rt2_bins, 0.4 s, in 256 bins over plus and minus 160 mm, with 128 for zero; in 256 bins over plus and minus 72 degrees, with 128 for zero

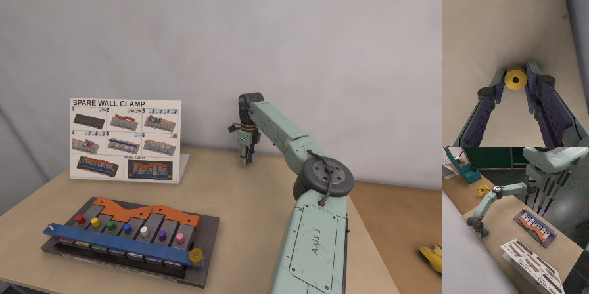R 864 126 20, -1 0 -100, 96 -28 -1, 28. Base. Camera 241 28 481, 80 27 -54, 32 -95 0

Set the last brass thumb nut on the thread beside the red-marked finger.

0 127 128 138 128 128 129 255 128 128 128
